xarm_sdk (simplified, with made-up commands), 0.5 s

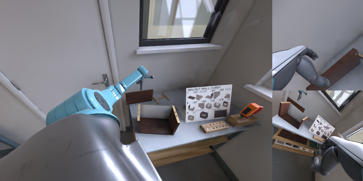R 400 -230 1124, 0 0 -100, 71 70 0, 8, tips 18 31 106, 18 64 108, 7 44 74. L 449 653 996, 0 0 -100, -29 -96 0, 84, tips 15 2 124, 21 -96 125, 4 -99 125. Base. Head 60 39. Camera 78 74 1488, 39 68 -62, 87 -50 0
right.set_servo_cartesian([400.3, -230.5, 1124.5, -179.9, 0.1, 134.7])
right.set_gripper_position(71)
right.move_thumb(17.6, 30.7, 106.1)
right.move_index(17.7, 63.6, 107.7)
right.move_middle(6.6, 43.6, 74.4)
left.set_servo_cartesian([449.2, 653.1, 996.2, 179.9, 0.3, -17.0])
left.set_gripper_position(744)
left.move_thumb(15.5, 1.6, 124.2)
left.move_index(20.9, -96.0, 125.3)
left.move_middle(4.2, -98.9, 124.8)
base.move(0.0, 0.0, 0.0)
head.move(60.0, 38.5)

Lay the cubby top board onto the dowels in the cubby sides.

right.set_gripper_position(72)
right.move_thumb(17.7, 30.9, 105.9)
right.move_index(17.7, 63.6, 107.6)
right.move_middle(6.6, 43.7, 74.6)
left.set_servo_cartesian([450.5, 653.5, 959.1, 180.0, 0.3, -16.9])
left.set_gripper_position(409)
left.move_thumb(15.5, -16.3, 124.3)
left.move_index(20.9, -77.3, 125.5)
left.move_middle(4.2, -78.9, 125.1)
base.move(0.1, -0.1, 0.0)
